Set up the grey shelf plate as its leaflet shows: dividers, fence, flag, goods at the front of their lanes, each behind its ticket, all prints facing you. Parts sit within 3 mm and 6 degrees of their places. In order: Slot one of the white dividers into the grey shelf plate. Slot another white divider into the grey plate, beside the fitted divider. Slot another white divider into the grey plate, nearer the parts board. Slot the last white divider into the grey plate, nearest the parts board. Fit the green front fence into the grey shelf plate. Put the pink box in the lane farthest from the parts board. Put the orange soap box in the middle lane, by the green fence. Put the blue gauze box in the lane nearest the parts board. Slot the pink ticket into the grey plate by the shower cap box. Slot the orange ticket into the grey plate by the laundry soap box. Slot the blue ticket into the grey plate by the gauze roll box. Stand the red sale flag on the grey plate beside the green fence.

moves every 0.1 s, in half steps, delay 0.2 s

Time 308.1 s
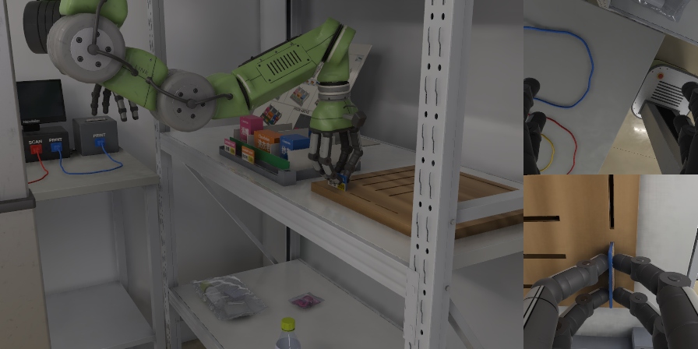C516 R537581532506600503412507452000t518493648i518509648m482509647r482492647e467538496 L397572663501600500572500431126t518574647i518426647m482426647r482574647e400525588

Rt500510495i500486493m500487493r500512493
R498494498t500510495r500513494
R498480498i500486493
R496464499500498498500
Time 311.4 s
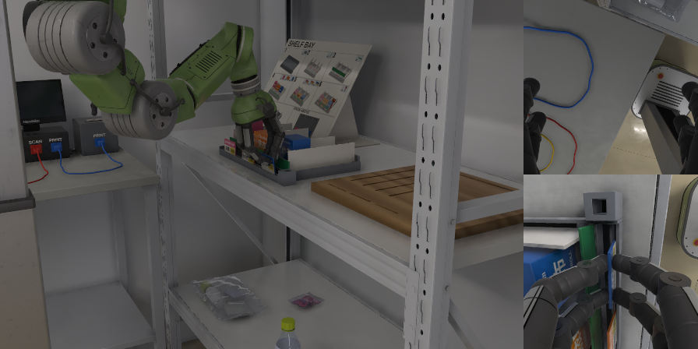C516 R503580566525596514415528455000t518493647i518507646m482507646r482493646e451542493 L397572663501600500572500431126t518574647i518426647m482426647r482574647e400525588

R502508498
hold
R500498498
hold
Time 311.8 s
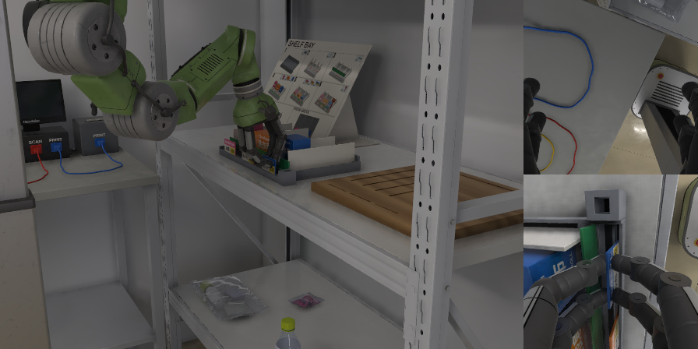C516 R503582567525596514415528455000t518493647i518507646m482507646r482493647e451542493 L397572663501600500572499431126t518574647i518426647m482426647r482574647e400525588

hold
hold
hold
hold
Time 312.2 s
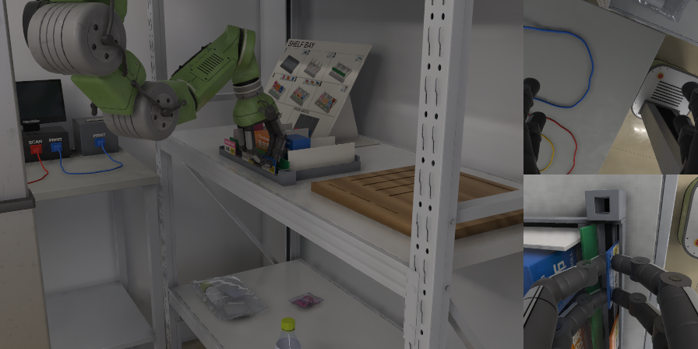C516 R503582567525596514415528455000t518493647i518507646m482507646r482493647e451542493 L397572663501600500572500431126t518574647i518426647m482426647r482574647e400525588

R501498496t500506498i500493498m500494498r500507497
R501496496t500501500i500499500m500499500r500501500
Rt500499500i500501500m500501500r500499500
Rt500499500i500501500m500501500r500499500
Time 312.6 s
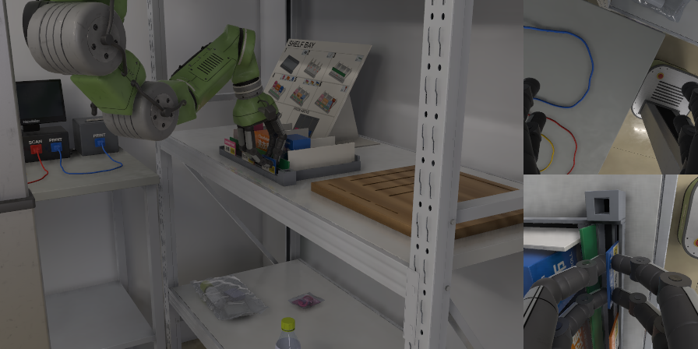C516 R503581566525596514415528455000t518492647i518508647m482508646r482492647e451542493 L397572663501600500572499431126t518574647i518426647m482426647r482574647e400525588

Rt500498499i500502499m500502499r500498499
Rt500498499i500502499m500503499r500498499
Rt500497500i500503500m500503500r500498500
R498498498t500498500i500502500r500498500e498488498
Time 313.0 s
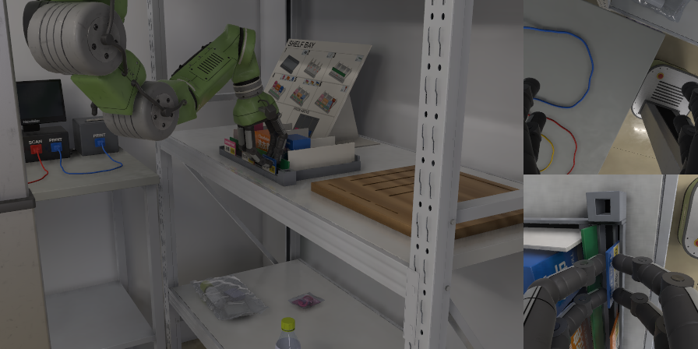C516 R504581566525596514415528455004t518490647i518510646m482510645r482490647e451542493 L397572663501600500572500431126t518574647i518426647m482426647r482574647e400525588

R498484498m500500501e500484500
R498468498t500498499i500501500m500501500r500497500e503488505
R501456496t500493500i500507501m500507501r500493500
R505452491t500491500i500509500m500509500r500491500
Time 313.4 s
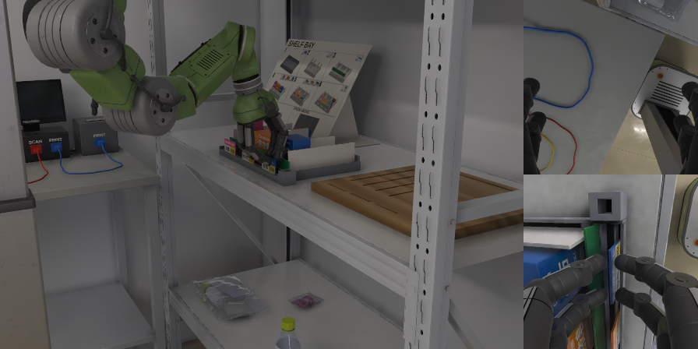C516 R503578566525596514415528455008t518488647i518512646m482512646r482488647e451540493 L397572663501600500572499431126t518574647i518426647m482426647r482574647e400524588

R520460474499500504500i500508500
R534472456499498508500t500497500
R549480440499498510500
R561480428498498512500
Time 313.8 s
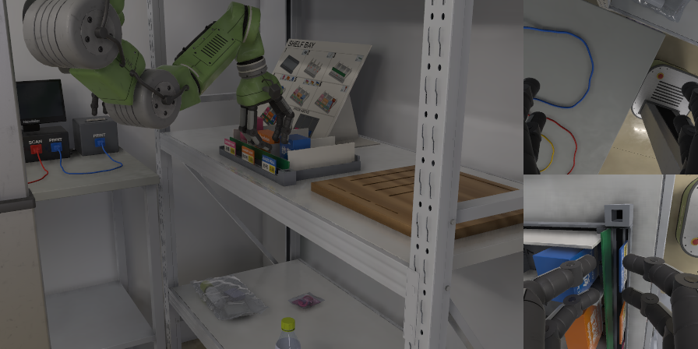C516 R506570563523596514415527454025t518479647i518520646m482520646r482480647e452537494 L397572664501600500572499431126t518574647i518426647m482426647r482574647e400525588

R565478422498500514500
R565478422498500514500
R565480422498498512500
R565478422498498512500
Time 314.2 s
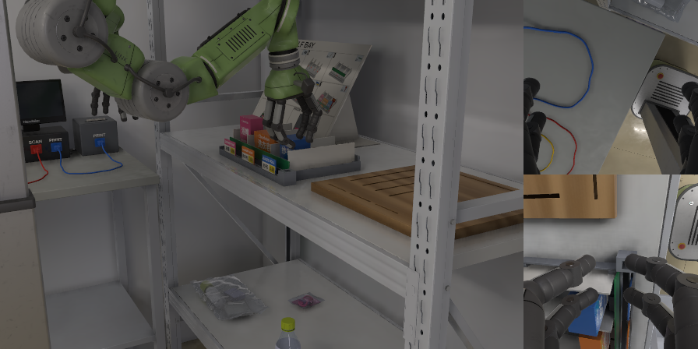C516 R521565546512598513413517453026t518479647i518521646m482520646r482479647e457533494 L397572663501600500572499431126t518574647i518426647m482426647r482574647e400525588

R565478424498500512500
R563478422498500512500
R564480420498500512500
R562482420499500510500
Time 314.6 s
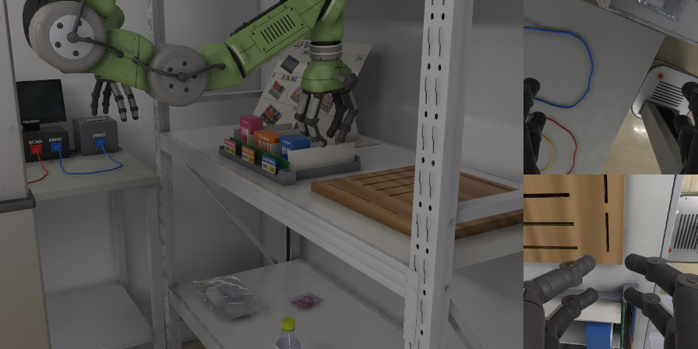C516 R534561531503599513413509452026t518479647i518521646m482520646r482479647e465528494 L397572663501600500572499431126t518574647i518426647m482426647r482574647e400525588

R558486417499498508500
R556488417499498506500
R552492414
R551494412498500500500e542478476 Le500502500
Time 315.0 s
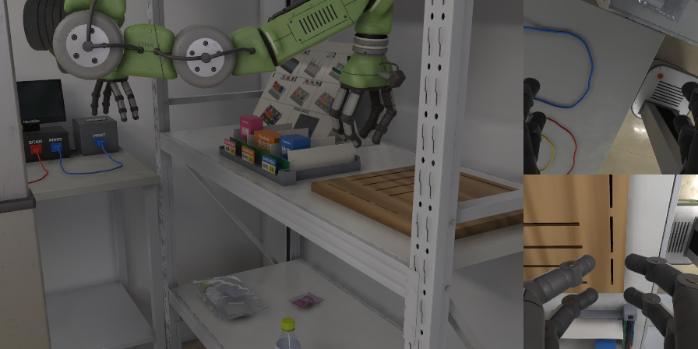C516 R548558512494599513413501451026t518479647i518521646m482520646r482479647e480519491 L397572663501600500572499431126t518574647i518426647m482426647r482574647e400525588

R549496412e542474474 Le500504500
R547498412e542480472
R544500419
R538500431
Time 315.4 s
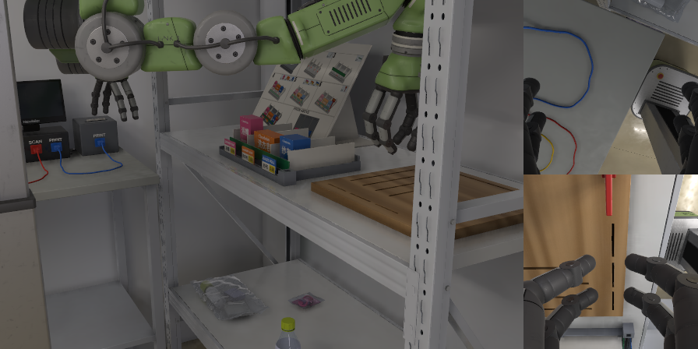C516 R559557492493599513413500451026t518479647i518521646m482520646r482479647e489514485 L397572663501600500572500431126t518574647i518426647m482426647r482574647e400525588

R525508453
R512516475
R501514490
hold
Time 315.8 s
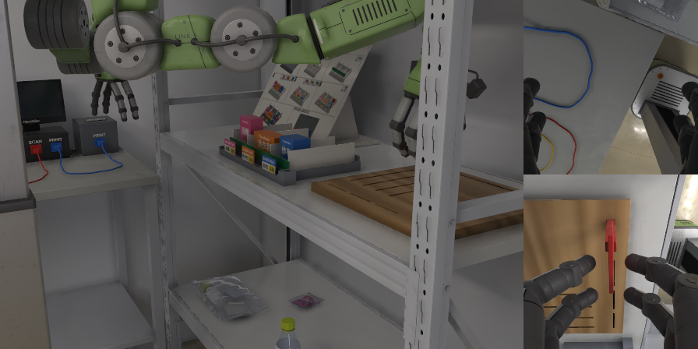C516 R566559481493599512413500451026t518479647i518521646m482520646r482479647e495514481 L397572663501600500572500431126t518574647i518426647m482426647r482574647e400525588

hold
hold
hold
hold
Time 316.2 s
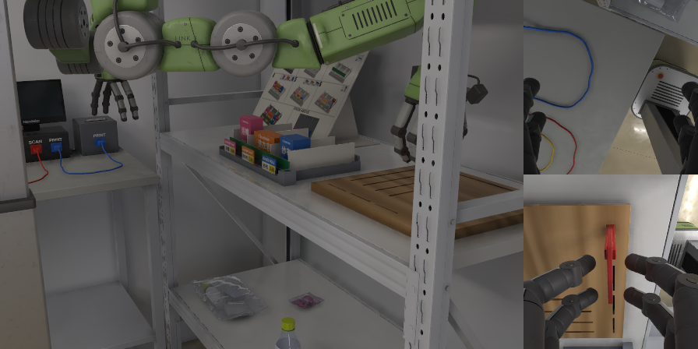C516 R566560481494599512413500451026t518479647i518521646m482520646r482479647e495515481 L397572663501600500572500431126t518574647i518426647m482426647r482574647e400525588

hold
R498500500
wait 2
R496512501
R496528501500502502500
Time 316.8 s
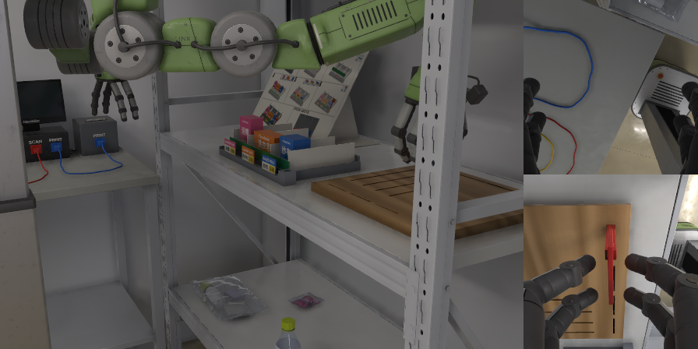C516 R566560481494599512413500451026t518479647i518521646m482520646r482479647e495515481 L397572663501600500572500431126t518574647i518426647m482426647r482574647e400525588

R496532499
R498524500t500503500i500498500m500498500r500503500
R498516500t500505500i500496500m500496500r500505500
R498508500t500505500r500505500
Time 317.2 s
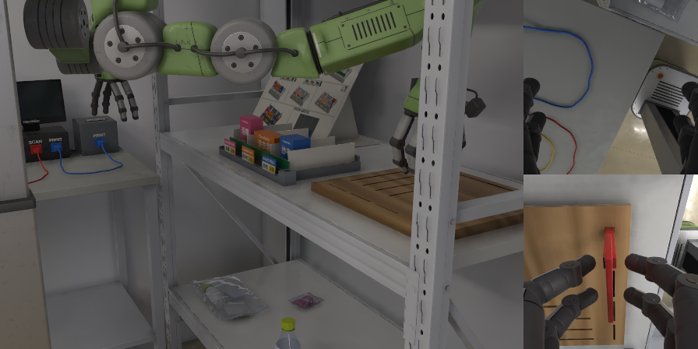C516 R565566481493599512412499452025t518480647i518521646m482520646r482479647e494519481 L397572663501600500572500431126t518574647i518426647m482426647r482574647e400525588

Rt500505500i500496500m500496500r500505500
Rt500505500i500496500m500496500r500505500
Rt500505500i500496500m500496500r500505500
Rt500505500i500496500m500496500r500505500
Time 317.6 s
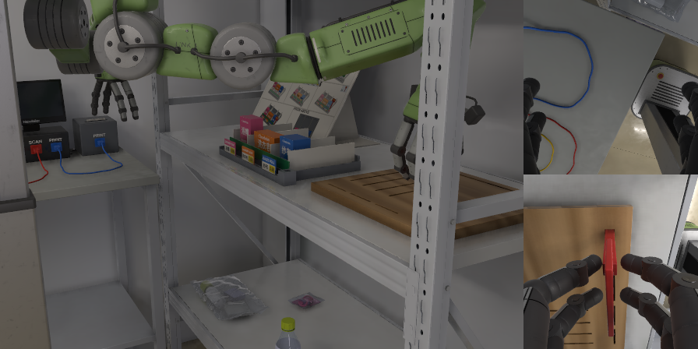C516 R565567481493599512412499452015t518485647i518517646m482516646r482485647e494519481 L397572663501600500572500431126t518574647i518426647m482426647r482574647e400525588

Rt500505500i500496500m500496500r500505500
Rt500500499i500501500m500496500r500505500
Rm500496501r500505500
R498496500t500499499m500496500r500505499
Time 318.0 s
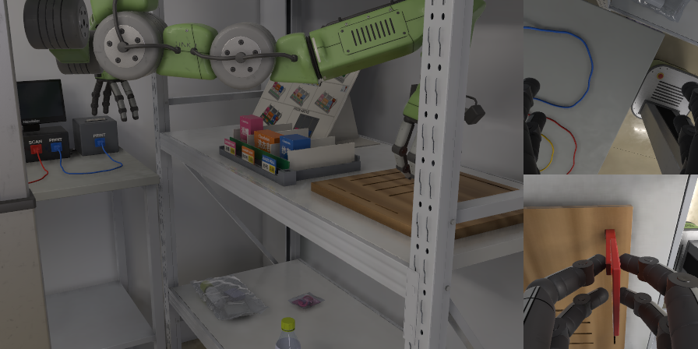C516 R565567481493599512412500452010t518489647i518515647m482511646r482491647e494519481 L397572663501600500572500431126t518574647i518426647m482426647r482574647e400525588

R498478500m500495500r500503500
R496462499502498498500t500506498i500490497m500491496r500509496
R491462507t500519491i500472486m500473484r500527484
R483472518t500529482i500458472m500460469r500540468
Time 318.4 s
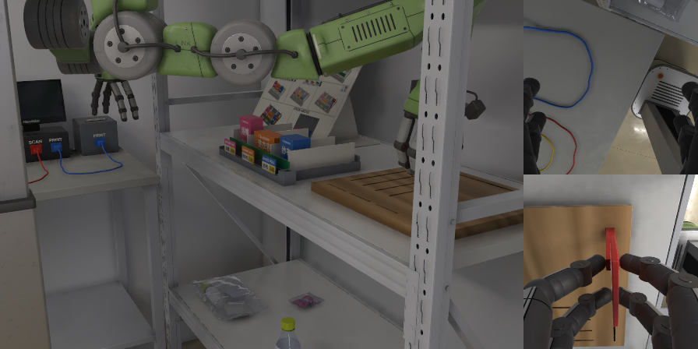C516 R566564482493599512412500452011t518489646i518516647m482508647r482494647e494518481 L397572663501600500572500431126t518574647i518426647m482426647r482574647e400525588

R470482540t500532478i500456467m500458464r500543463
R453494560t500531479i500456468m500458465r500542464
R443496575
R438496582t500530480m500458466
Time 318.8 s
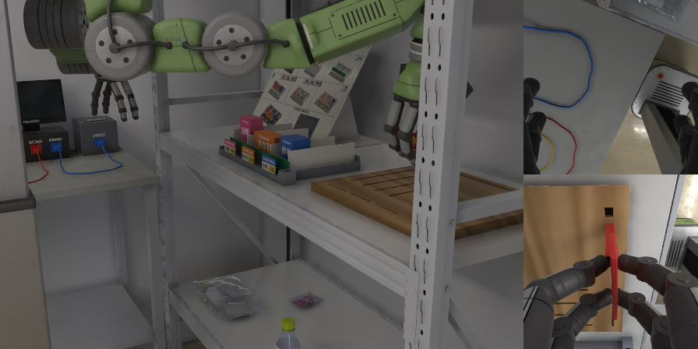C516 R559559490494599513413501451005t518492645i518513646m482506645r482497645e488516484 L397572663501600500572500431126t518574647i518426647m482426647r482574647e400525588

R436498586500502502500e450512527
R436498586e452518524
R436498586e455516522
R438496586e461516519 Le500490500
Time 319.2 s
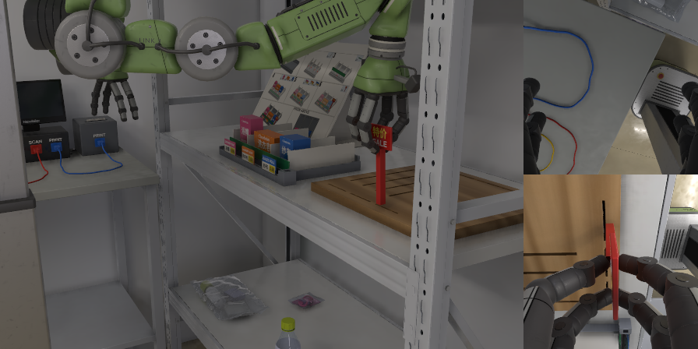C516 R548559506494599512412500452005t518492645i518513646m482506645r482497645e479517488 L397572663501600500572500431126t518574647i518426647m482426647r482574647e400525588

R438498584e461512517
R436498584500500500500e466510515
R436498586e471510516 Le500500500
R436496586e477510517 Le500496500
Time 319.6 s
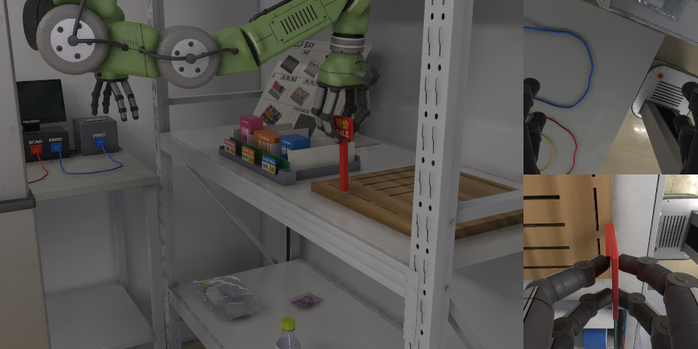C516 R534558525494599512412500452005t518492645i518513646m482506645r482497645e470521493 L397572663501600500572500431126t518574647i518426647m482426647r482574647e400524588

R436496586
R438498584502502502500
R443498575
R451500564
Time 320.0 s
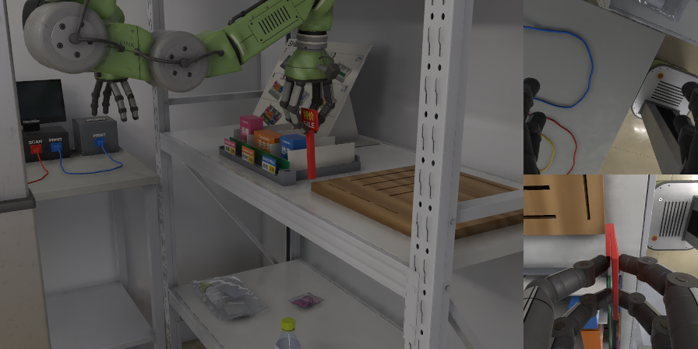C516 R519558546495599511412500453005t518492645i518513646m482506645r482497645e463522497 L397572663501600500572500431126t518574647i518426647m482426647r482574647e400524588

R466506544
R481510524
R491510507
R496508497
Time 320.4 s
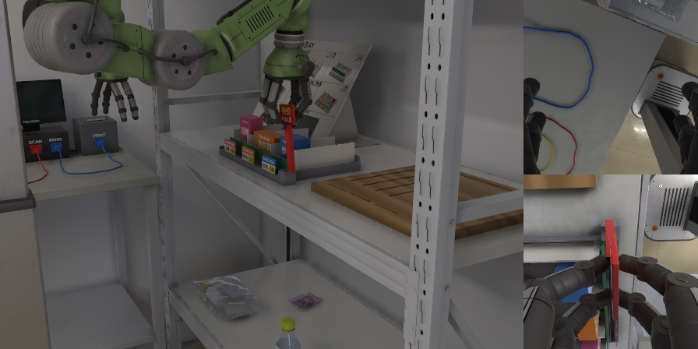C516 R511558557494599511412501453005t518492645i518513646m482506645r482497645e462523500 L397572664501600500572500431126t518574647i518426647m482426647r482574647e400524588

hold
hold
R501498496
R501488496502500502500
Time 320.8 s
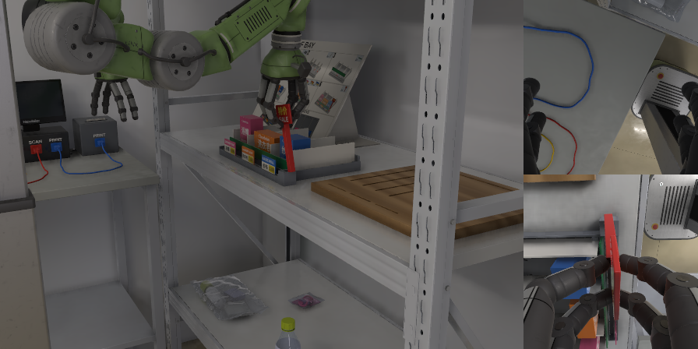C516 R511558557495599512412501453005t518492645i518513646m482506645r482497645e462523500 L397572663501600500572499431126t518574647i518426647m482426647r482574647e400524588

R503488496505500505500
R503492494507500507500
R503496494509500507500
R503496496509500507500
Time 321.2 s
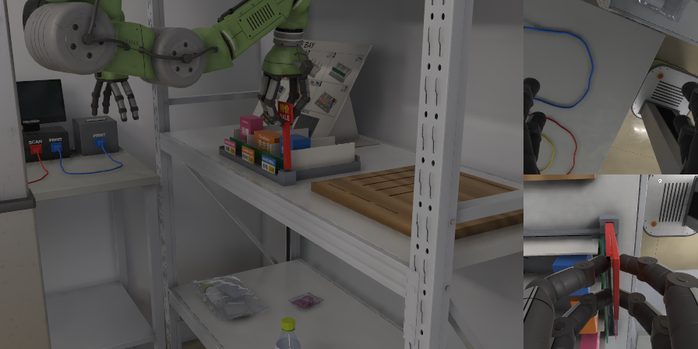C516 R511557557491599514412499453005t518492645i518513646m482506645r482497645e463521500 L397572664501600500572500431126t518574647i518426647m482426647r482574647e400524588

R503496496509498507500
R503498496509498507500
R503498496507500507500
R501498496507500507500
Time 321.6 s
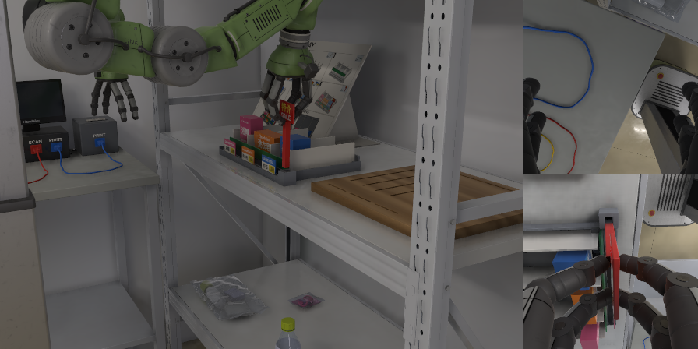C516 R512556557486597520412497452005t518492645i518513646m482506645r482497645e463521499 L397572663501600500572500431126t518574647i518426647m482426647r482574647e400524588

R501498496
hold
hold
hold
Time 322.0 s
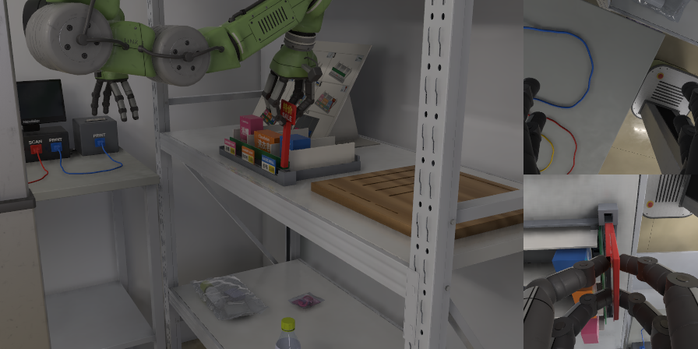C516 R512556557482596524412496452005t518492645i518513646m482506645r482497645e464521498 L397572663501600500572500431126t518574647i518426647m482426647r482574647e400524588

R498500500496500497500
R498500500491500495500
R498498500489500494500
R498498500491500495500
R498498500491500495500
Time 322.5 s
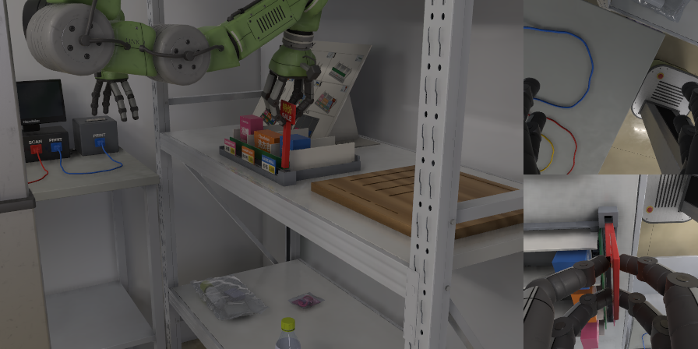C516 R512556557485597519412496452005t518492645i518513646m482506645r482497645e464520499 L397572663501600500572500431126t518574647i518426647m482426647r482574647e400524588

R498500500491500495500
hold
hold
hold
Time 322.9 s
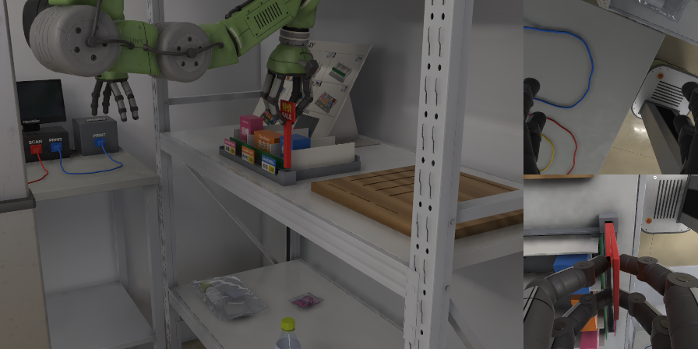C516 R512556557488599512412496452005t518492645i518513646m482506645r482497645e464519501 L397572663501600500572500431126t518574647i518426647m482426647r482574647e400524588

hold
hold
R499498496
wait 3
R498502498
R498504498
R498506498
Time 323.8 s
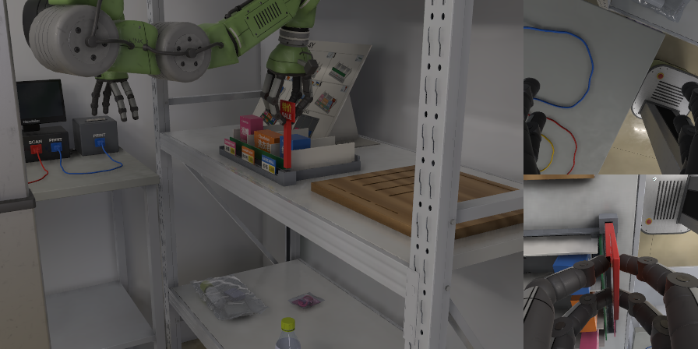C516 R512556557488599513412496452005t518492645i518513646m482506645r482497645e464519501 L397572663501600500572500431126t518574647i518426647m482426647r482574647e400524588

R498508498
R498508498t500529481i500456467
R499508496500498498500
R499508496
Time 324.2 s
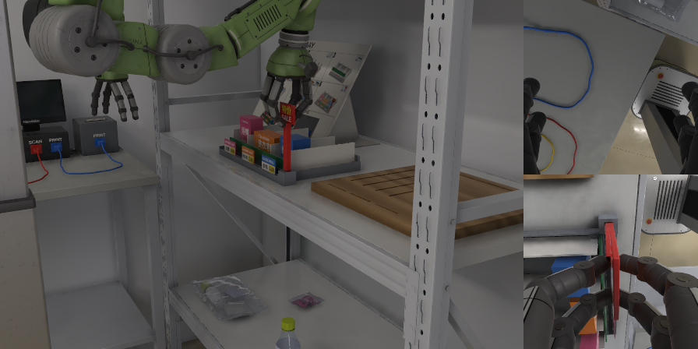C516 R512558557488598513412496452005t518492645i518513646m482506645r482497645e464520501 L397572663501600500572500431126t518574647i518426647m482426647r482574647e400524588

R498508498500500500500
R500508498
R500508498
R498508498
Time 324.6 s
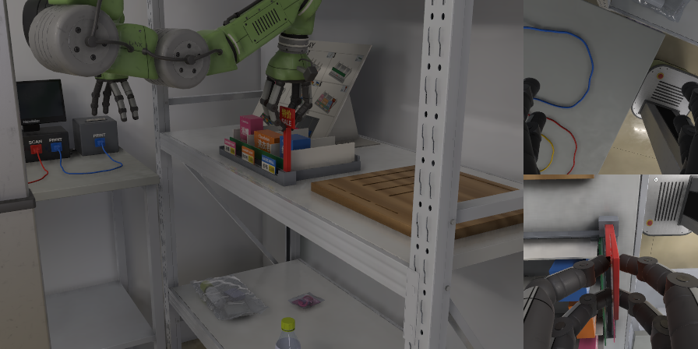C516 R512560557489599513413496452005t518492645i518513646m482506645r482497645e464522501 L397572663501600500572500431126t518574647i518426647m482426647r482574647e400524588

R498508498
R499508496
R500508498
R498508498
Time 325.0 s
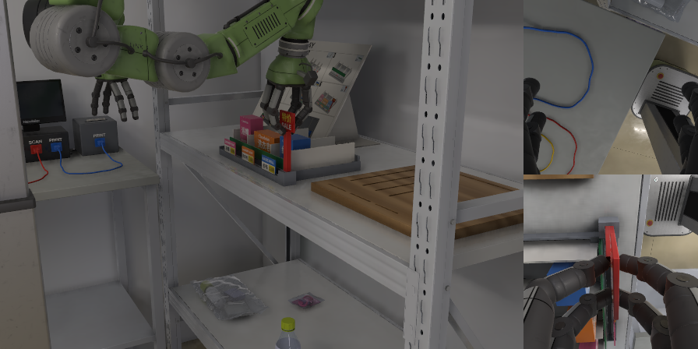C516 R512562557489599512413496452005t518492645i518513646m482506645r482497645e464523501 L397572663501600500572500431126t518574647i518426647m482426647r482574647e400524588

R498508498
R498508498
R500508498
R501506496
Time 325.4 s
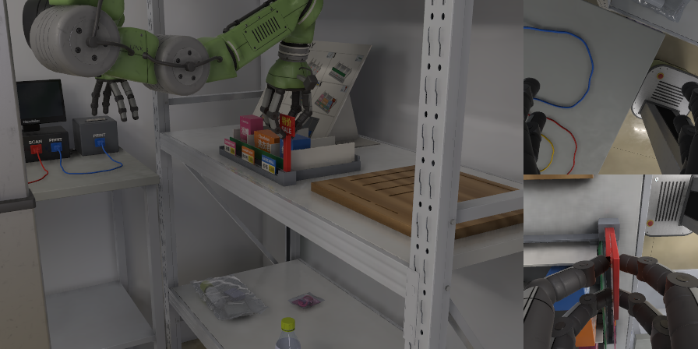C516 R512564557489599512412496452005t518492645i518513646m482506645r482497645e464525500 L397572663501600500572500431126t518574647i518426647m482426647r482574647e400524588

R499506496
R498498498
hold
R500500498
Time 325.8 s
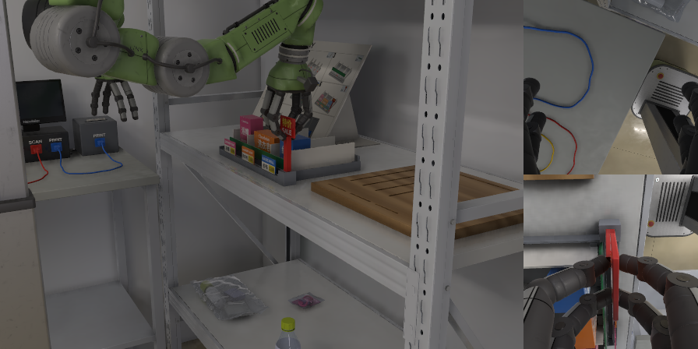C516 R512565557489599513413496452005t518492645i518513645m482506645r482497645e464525500 L397572663501600500572499431126t518574647i518426647m482426647r482574647e400524588

hold
hold
hold
R499498496t500516492i500474487m500476486r500524485
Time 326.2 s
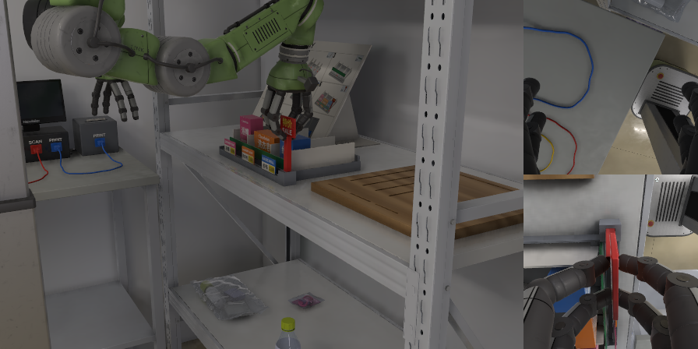C516 R512564557489599512412496452005t518492645i518513645m482506645r482497645e464525500 L397572663501600500572500431126t518574647i518426647m482426647r482574647e400524588

R499496496t500501500i500499500m500499500r500501500
Rt500499500i500501500m500501500r500499500
Rt500499500i500501500m500501500r500499500
Rt500499499i500501499m500501499r500499499
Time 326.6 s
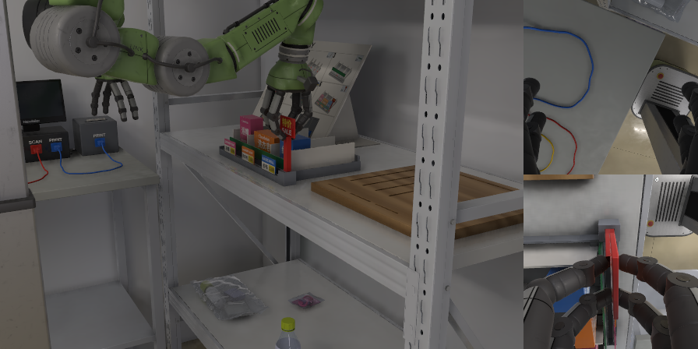C516 R512564557489599512412496452008t518490646i518514646m482507646r482495646e464525500 L397572663501600500572500431126t518574647i518426647m482426647r482574647e400524588

Rt500498499i500501499m500501499r500498499
Rt500490500i500508500m500511500r500488500
R498496498t500490501i500509501m500511501r500486501
R500480498t500493501i500506501m500510501
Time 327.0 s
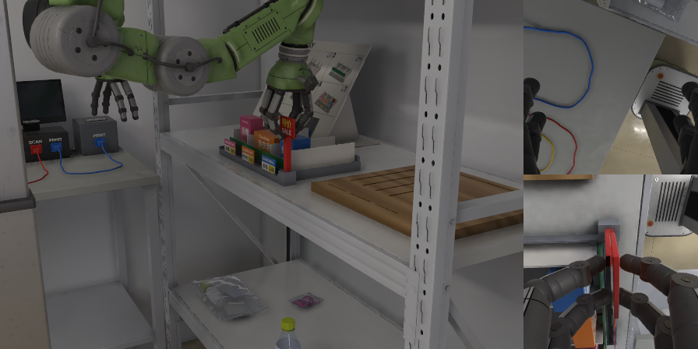C516 R512564557489599512412496452012t518488645i518516646m482509645r482493645e464525500 L397572663501600500572500431126t518574647i518426647m482426647r482574647e400524588

R498466500t500498501e505486505
R493468505t500494501i500505500m500508500r500491500e505490509
R486480516t500493500m500508500r500492500e503494510
R477490533498500498500t500494500
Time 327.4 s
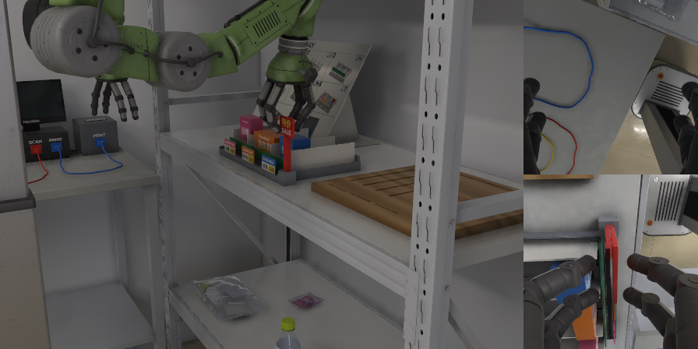C516 R512560557489599513412496452029t518479646i518523647m482520646r482480647e464523501 L397572663501600500572500431126t518574647i518426647m482426647r482574647e400524588

R477496549496500497500
R500498561
R523498564
R536498558500500498500
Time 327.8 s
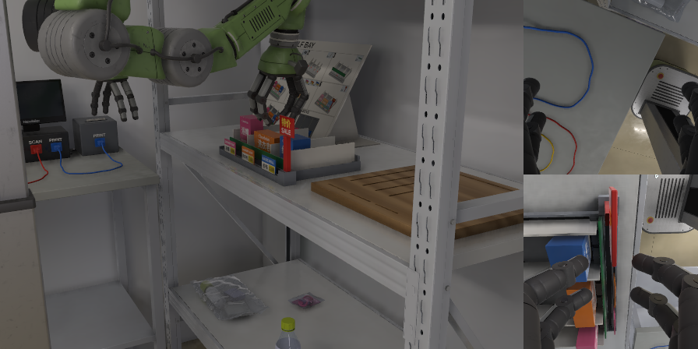C516 R508558566490599511412496452040t518472646i518528647m482528646r482473647e465522505 L397572663501600500572500431126t518574647i518426647m482426647r482574647e400524588

R540500544e535484541
R537500511500500498500e526486518
R536498475
R538498443
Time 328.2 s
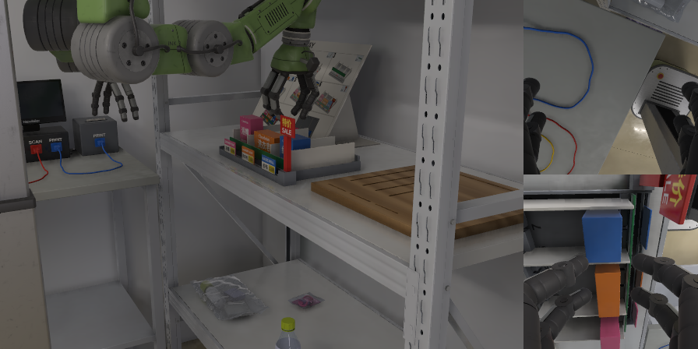C516 R517558577490599509413496452040t518472646i518528647m482528646r482472647e474518516 L397572664501600500572500431126t518574647i518426647m482426647r482574647e400523588

R545498423501500496500
R549498412
R551500410496500497500
R549500410
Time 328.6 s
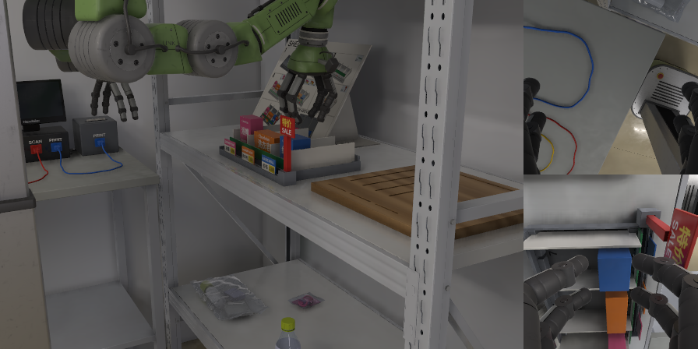C516 R526558563492599510412498452040t518472646i518528647m482528646r482472647e475519509 L397572663501600500572499431126t518574647i518426647m482426647r482574647e400524588

R545500409496500497500
R537498406495500495500
R530498403493500495500
R528500401493500495500
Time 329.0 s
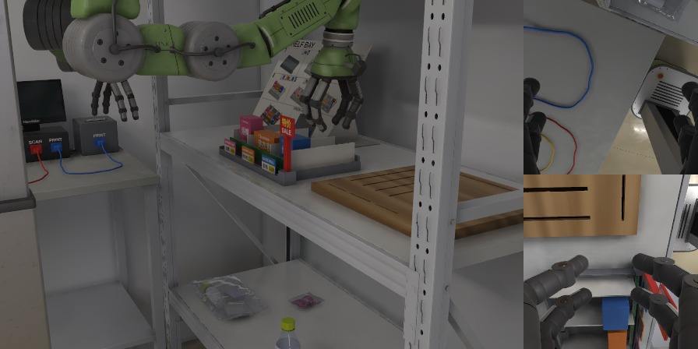C516 R537558543494600507412498452040t518472646i518528647m482528646r482472647e477519502 L397572664501600500572499431126t518574647i518426647m482426647r482574647e400524588

R528500401493500495500
R527500407495500493500
R524500416495500495500
R517500438494500497500
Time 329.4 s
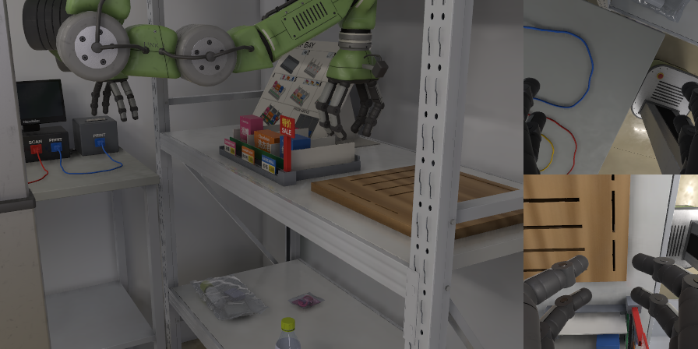C516 R542558524497600503412499452040t518472646i518528647m482528646r482472647e476520497 L397572663501600500572499431126t518574647i518426647m482426647r482574647e400524588

R512500457496500497500
R505500478
hold
hold
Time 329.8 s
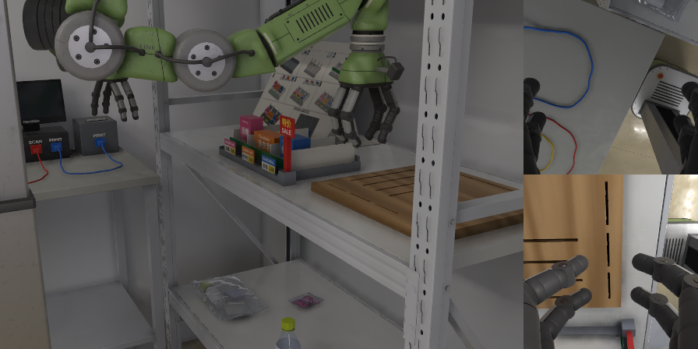C516 R546558512499600501412500452040t518472646i518528647m482528646r482472647e476522493 L397572663501600500572500431126t518574647i518426647m482426647r482574647e400524588

hold
R498500498
Rt500494500i500506500m500506500r500494500
Rt500489500i500511500m500512500r500488500
Rt500484500i500516500m500516500r500484500
